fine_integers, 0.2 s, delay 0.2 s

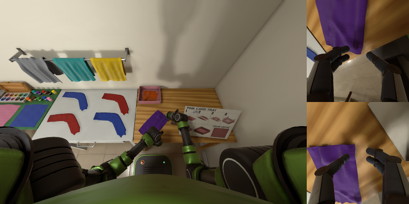R 477 -156 49, 14 -3 -99, -66 -75 -6, 40, tips 0 -29 146, 12 28 147, -12 28 147. L 298 8 46, 25 29 -92, -61 -70 -38, 40, tips 0 29 146, 12 -28 147, -12 -28 147. Base. Head 0 57. Camera 102 -1 950, 54 0 -84, 0 -100 0
47694,-15577,4867,-29154,11035,-2181,3962,0,-2898,14555,1151,2772,14682,-1152,2775,14678,29801,845,4579,-25950,9710,-1948,4014,0,2931,14555,1152,-2807,14681,-1152,-2779,14680,0,0,0,-8,10017

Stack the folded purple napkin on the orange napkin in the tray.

47343,-14687,7505,-30282,9396,-2095,4272,0,-2985,14555,1151,2972,14682,-1152,2974,14678,30619,2406,7282,-27268,8325,-1268,4272,0,2975,14554,1151,-2907,14681,-1152,-2979,14680,7,-2,-2,-2,10016
